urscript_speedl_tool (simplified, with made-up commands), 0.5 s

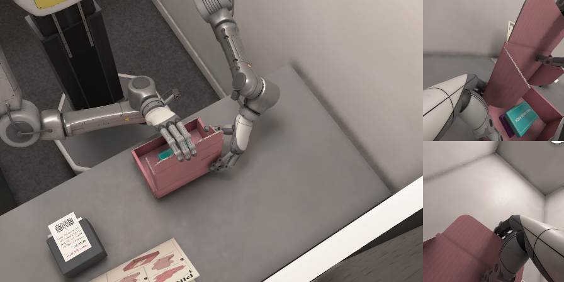R -12 1070 420, 46 36 -81, 18 -93 -31, 80, tips 11 3 134, 25 99 135, 6 99 136, -12 99 131. L 57 1241 506, -77 63 -5, -21 -18 96, 104, tips 9 11 133, 25 -112 135, 6 -112 136, -12 -113 132. Base. Camera 2170, 5 92 39, 100 -5 0

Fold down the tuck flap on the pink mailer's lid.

right: speedl(in_tool([0.003, 0.000, 0.000, 0.00, 0.00, 0.00]), a=5)
right: rq_move(58)
right: set_thumb([0.000, 0.000, 0.000])
right: set_index([0.000, 0.000, 0.000])
right: set_middle([0.000, 0.000, 0.000])
right: set_ring([0.000, 0.000, 0.000])
left: speedl(in_tool([0.000, 0.000, 0.000, 0.00, 0.00, 0.00]), a=5)
left: rq_move(0)
left: set_thumb([0.000, -0.002, 0.000])
left: set_index([0.000, 0.000, 0.000])
left: set_middle([0.000, 0.000, 0.000])
left: set_ring([0.000, 0.000, 0.000])
set_base([0.000, 0.000, 0.000])
